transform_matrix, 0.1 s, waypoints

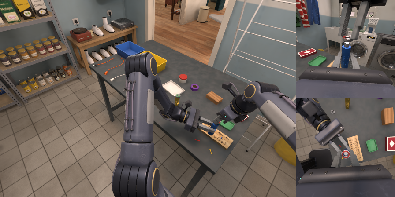R 485 232 987, 0 32 -95, 100 0 0, 27. L 482 239 919, 56 -82 -12, -83 -56 0, 25. Camera 17 70 1513, 38 59 -71, 84 -54 0
right matrix: -0.001 1.000 0.003 0.485 0.948 0.000 0.318 0.232 0.318 0.003 -0.948 0.987; gripper: 0.027
left matrix: 0.064 -0.828 0.558 0.482 -0.097 -0.561 -0.822 0.239 0.993 -0.002 -0.116 0.919; gripper: 0.025

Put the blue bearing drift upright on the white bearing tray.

right matrix: -0.002 1.000 0.005 0.485 0.947 0.000 0.322 0.232 0.322 0.005 -0.947 0.983; gripper: 0.014
left matrix: 0.069 -0.828 0.557 0.482 -0.108 -0.561 -0.821 0.238 0.992 -0.004 -0.128 0.919; gripper: 0.014
